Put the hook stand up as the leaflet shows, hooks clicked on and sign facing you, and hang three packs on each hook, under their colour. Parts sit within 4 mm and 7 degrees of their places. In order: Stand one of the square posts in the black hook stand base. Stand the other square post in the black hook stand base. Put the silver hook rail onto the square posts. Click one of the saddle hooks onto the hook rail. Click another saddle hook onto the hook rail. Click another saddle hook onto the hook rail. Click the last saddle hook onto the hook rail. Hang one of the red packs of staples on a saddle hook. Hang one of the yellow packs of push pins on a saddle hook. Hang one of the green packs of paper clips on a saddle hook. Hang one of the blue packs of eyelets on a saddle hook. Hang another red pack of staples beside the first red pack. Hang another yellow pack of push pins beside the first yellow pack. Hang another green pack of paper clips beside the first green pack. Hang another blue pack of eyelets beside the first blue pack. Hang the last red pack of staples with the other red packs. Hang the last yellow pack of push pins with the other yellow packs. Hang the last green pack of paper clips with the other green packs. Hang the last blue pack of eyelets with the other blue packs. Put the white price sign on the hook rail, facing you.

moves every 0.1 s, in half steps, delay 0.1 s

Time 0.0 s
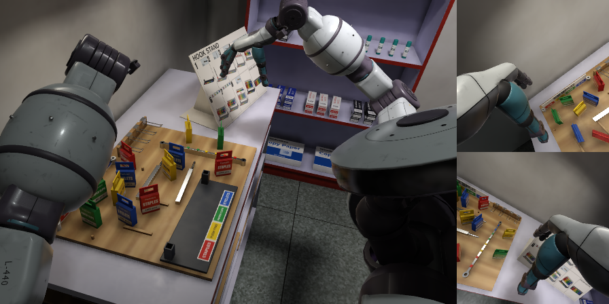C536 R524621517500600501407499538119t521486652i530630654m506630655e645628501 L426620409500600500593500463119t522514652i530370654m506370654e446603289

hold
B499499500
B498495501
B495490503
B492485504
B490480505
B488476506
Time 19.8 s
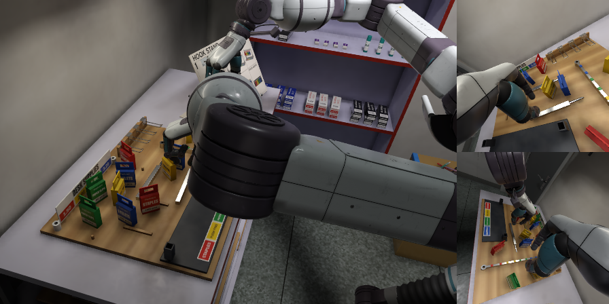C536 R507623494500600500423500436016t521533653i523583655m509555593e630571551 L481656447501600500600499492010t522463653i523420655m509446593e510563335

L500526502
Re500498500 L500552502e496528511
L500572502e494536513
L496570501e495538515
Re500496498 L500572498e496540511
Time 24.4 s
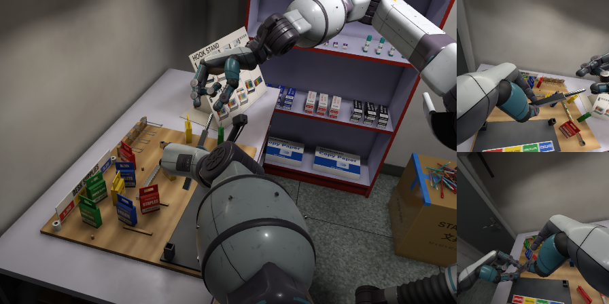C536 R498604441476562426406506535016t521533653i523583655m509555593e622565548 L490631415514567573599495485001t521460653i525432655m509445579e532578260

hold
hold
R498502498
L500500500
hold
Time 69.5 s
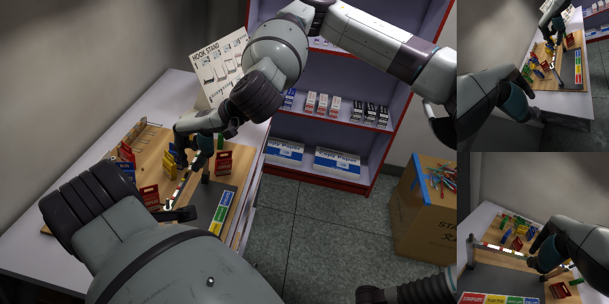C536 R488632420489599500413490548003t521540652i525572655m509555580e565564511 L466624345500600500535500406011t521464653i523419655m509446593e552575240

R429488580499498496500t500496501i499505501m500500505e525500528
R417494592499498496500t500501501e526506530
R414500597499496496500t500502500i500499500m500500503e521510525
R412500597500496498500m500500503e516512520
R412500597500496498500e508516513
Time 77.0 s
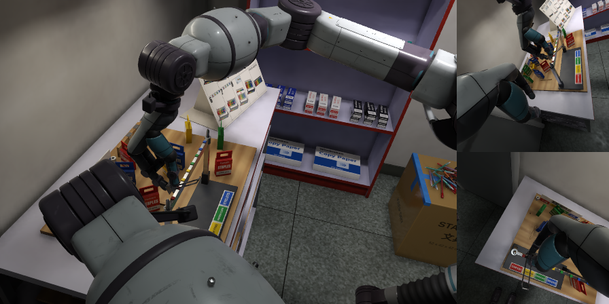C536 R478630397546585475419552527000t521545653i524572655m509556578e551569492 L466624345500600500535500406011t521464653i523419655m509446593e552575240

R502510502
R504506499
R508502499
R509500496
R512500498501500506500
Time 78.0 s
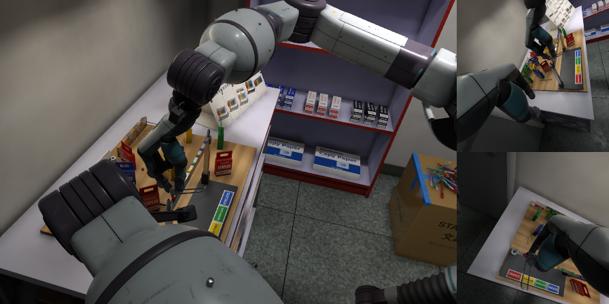C536 R481632397526594479411531533000t522545653i524572655m509556578e555564497 L466624345500600500535500406011t521464653i523419655m509446593e552575240

R517508495509508541500
R509512494507506525500
R499512496502506510500
R496514499500506502500e495502493
R494514501e497498494
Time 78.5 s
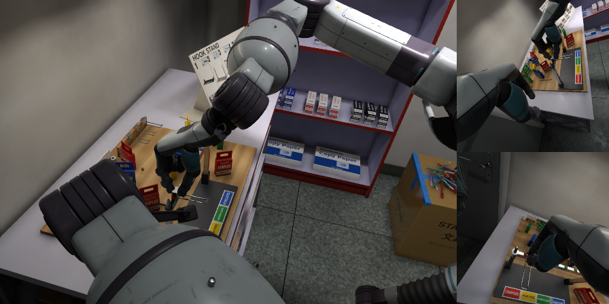C536 R483633396497599484408503539000t522545653i524572654m509556578e557562499 L466624345500600500535500406011t521464653i523419655m509446593e552575240

R499510504500502500500
R501506508502502498500
R501500504515502495500
R497504496531500492500
R496504491531500492500
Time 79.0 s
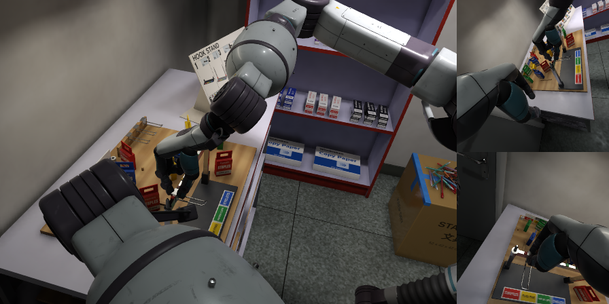C536 R483635397498599487409503542000t522545653i524572654m509556578e556561497 L466624345500600500535500406011t521464653i523419655m509446593e552575240

hold
hold
hold
R500502502
hold
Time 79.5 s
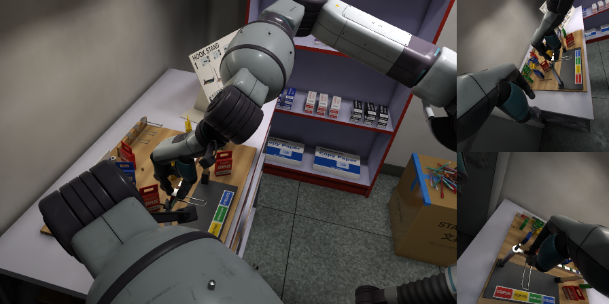C536 R482636397501600501409501542000t522545653i524572654m509556578e552558489 L466624345500600500535500406011t521464653i523419655m509446593e552575240

R500504498
R500510498
R500514500
R500520500
R500524500
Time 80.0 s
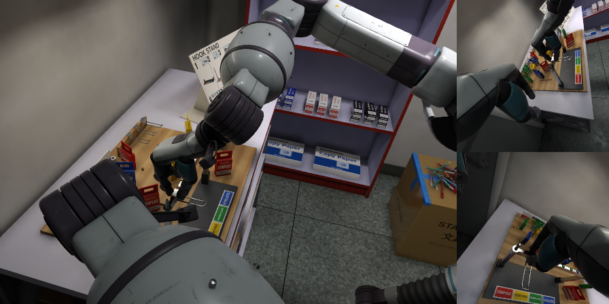C536 R482636397501600501409500542000t522545653i524572654m509556578e552558489 L466624345500600500535500406011t521464653i523419655m509446593e552575240

R500526500
Rt502519493
hold
R498516502e500498500
R500506502
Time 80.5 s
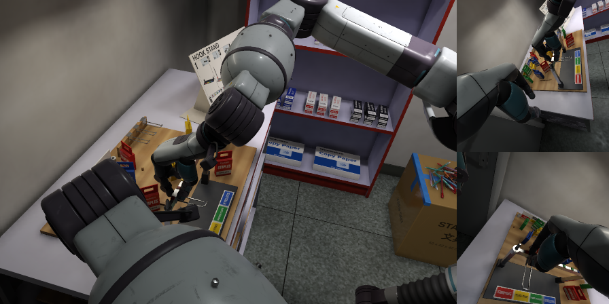C536 R482636396500600501409500542000t521545653i524571654m509556578e552559489 L467624345500600500535500406011t521464653i523419655m509446593e552575240

R500500500
R500500500
hold
R500500500
hold
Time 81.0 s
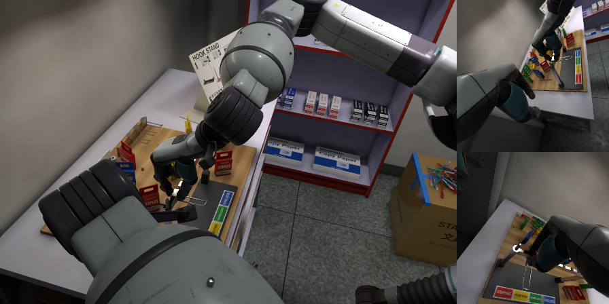C536 R482636397501600501409501542000t521545653i524571654m509556578e552558489 L466624345500600500535500406011t521464653i523419655m509446593e552575240

Rt502515495i503485495
Rt501505499i501495499
R500498500t500499500i500501500
hold
Rt500499500
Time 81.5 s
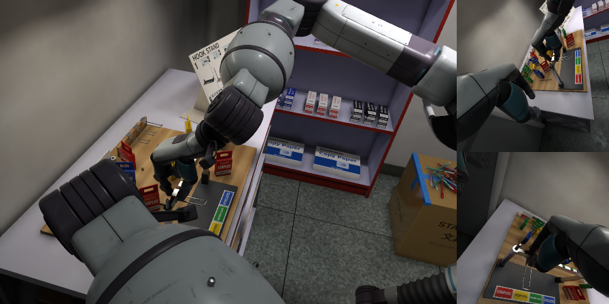C536 R482636397501600501409501542000t521544653i524573655m509556578e552558489 L466624345500600500535500406011t521464653i523419655m509446593e552575240

Rt500499500i500501500
R500496500t500497500i499503500
R497478505t500491500i499508500m500498503
R493458516t500489500m500499505
R478452545t500490500m500499510e524476530
R463464578t499493500e531488547
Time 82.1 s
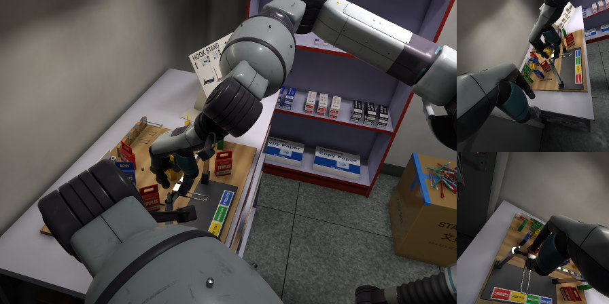C536 R481632398501600501409500542010t522536653i523580655m509554581e553556490 L466624345500600500535500406011t521464653i523419655m509446593e552575240

R450476605t499499500m500500504e538500562
R445484612498498500500t500503500m499500503e538508562
R443486614e539506560
R443488614m500500503e536508552
R443490614m500500503e533510547
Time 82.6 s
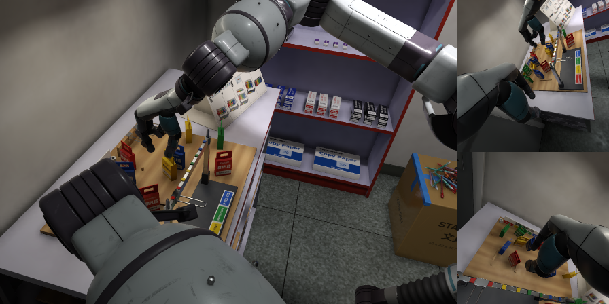C536 R470626422501600500409501541014t522533653i523582655m508554590e562555503 L466624345500600500535500406011t521464653i523419655m509446593e552575240

R445496614e528518542
R445498614e525516536
R443504614500498500500e524520534
R443504612e519518527
R447516609e514522522
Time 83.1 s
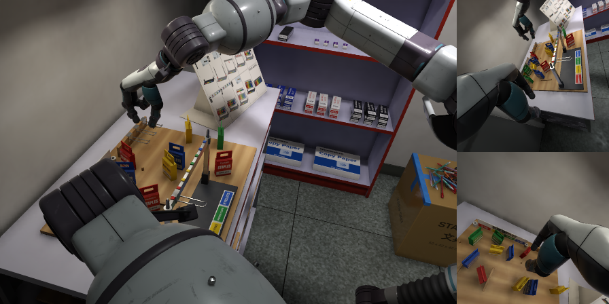C536 R454624453502600500409502540014t522534653i523582655m508554592e568559513 L466624345500600500535500406011t521464653i523419655m509446593e552575240

R449528603
R454546596500500502500
R457568589
R458580583e495546505
R461592578e492552501
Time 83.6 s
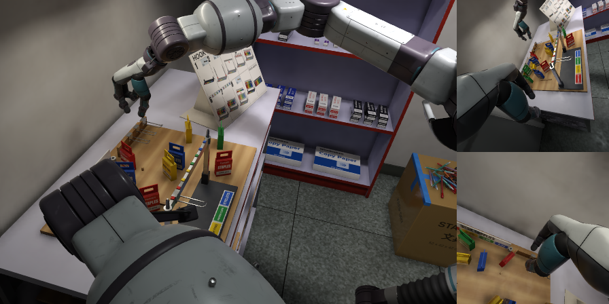C536 R443633475502600500408502540014t522534653i523582655m508554592e570567517 L466624345500600500535500406011t521464653i523419655m509446593e552575240

R461592576e491550497
R462596574500498502500e491558496
R464592572e486558490
R473588554e490552490
R484578533e490544490
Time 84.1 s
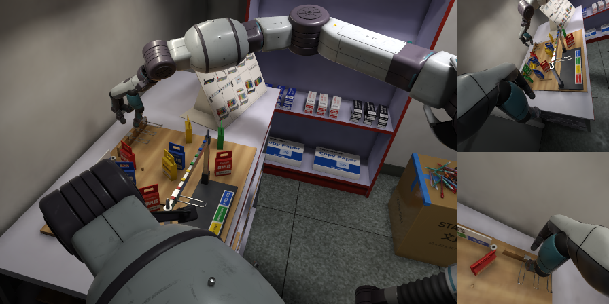C536 R433658497502600500408502539014t522534653i523582655m508554592e567581515 L466624345500600500535500406011t521464653i523419655m509446593e552575240

R494550511
hold
hold
hold
hold
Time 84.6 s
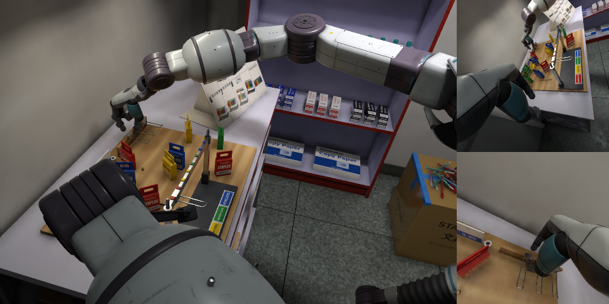C536 R431666499501600500408501539014t522534653i523582655m508554592e565587514 L466624345500600500535500406011t521464653i523419655m509446593e552575240

R498518498498500502500t500502500i500497500
R497530496t499503500i500496500
R499528496i500496500
R500510498500498500500t500503500i501495500
Rt500503500i500495500
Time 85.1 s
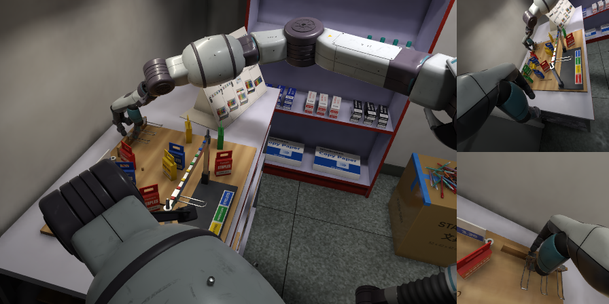C536 R431670499500600499408501539009t521536653i523578655m508554592e565589514 L466624345500600500535500406011t521464653i523419655m509446593e552575240

Ri500495500
Rt500503500i500495500
Rt500503501i500500499
Ri500501500
Rt500504501i500501500
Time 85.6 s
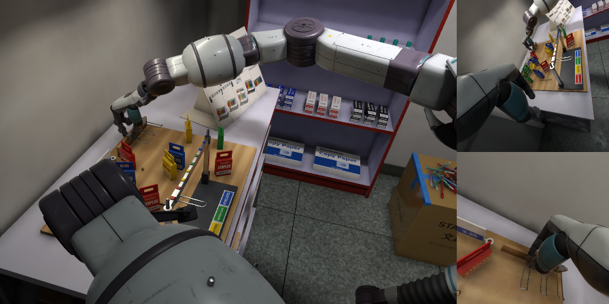C536 R431670499500600499408501539003t521541653i524574655m508554592e565589514 L466624345500600500535500406011t521464653i523419655m509446593e552575240

Rt500506500
Rt500506500
Rt500503499i500498499
Rt501509497i502489497m500500498
Rt502517494i503482494m500499496
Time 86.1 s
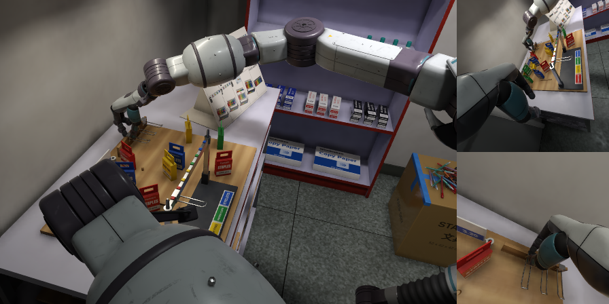C536 R431670499500600499408501539000t521545654i524575655m508554593e565589514 L466624345500600500535500406011t521464653i523419655m509446593e552575240

Rt502522492i504478492
Rm500500496
Rm500500496
Rm500500496
Rm500500496
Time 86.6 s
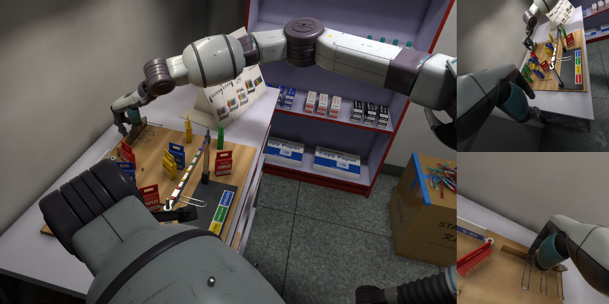C536 R431670499500600499408501539000t522546653i525573655m508554587e565589514 L466624345500600500535500406011t521464653i523419655m509446593e552575240

hold
Rm500500496
hold
Rm500501497
hold
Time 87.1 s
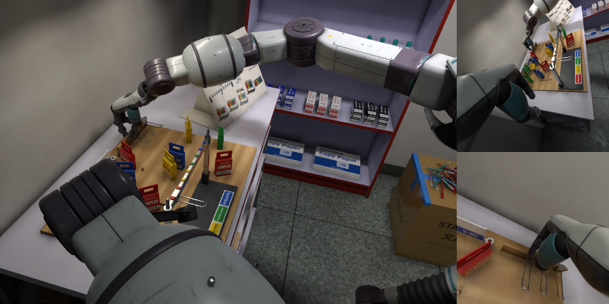C536 R431670499500600499408501539000t522546653i525572655m509554580e565589514 L466624345500600500535500406011t521464653i523419655m509446593e552575240

R498498500
Rm500501499
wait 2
R500488498
R500476498
R498462500
R500456498e505472503
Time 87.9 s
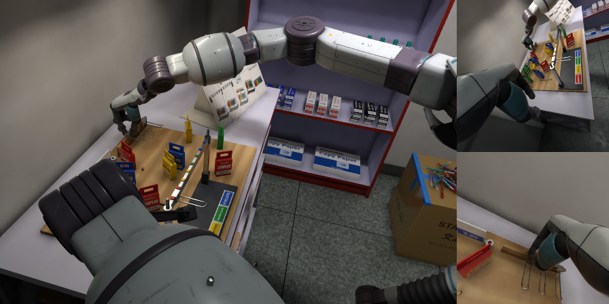C536 R431667499500600499408501539000t522546653i525572655m509556579e565589514 L466624345500600500535500406011t521464653i523419655m509446593e552575240

R508444486498500498500
R517438469497500494500
R534446441494498489500t503518494i502483494
R546454419492496487500t504520493i503481493e505464505
R556460405491496483500t504521492i503480492
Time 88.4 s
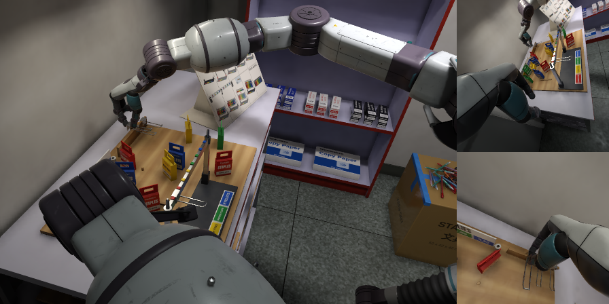C536 R434655493503600497408504538000t521546653i525572655m509556579e567581516 L466624345500600500535500406011t521464653i523419655m509446593e552575240

R559460400491496483500
R559460398489496482500
R559460398489498482500e494472491
R557460398489496482500e492472487
R557460398489496482500e489472484
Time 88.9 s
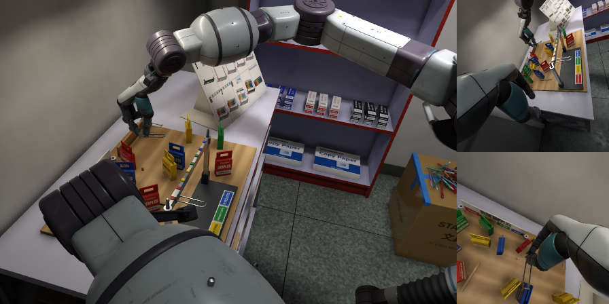C536 R451644465517598488408520534000t522546653i525572655m509556579e568574516 L466624345500600500535500406011t521464653i523419655m509446593e552575240

R557458398489496482500e491478485
R559460398489496482500e489476482
R559464398489496482500e486480480
R557458398489496482500e484478477
R559464398489496482500e481486475
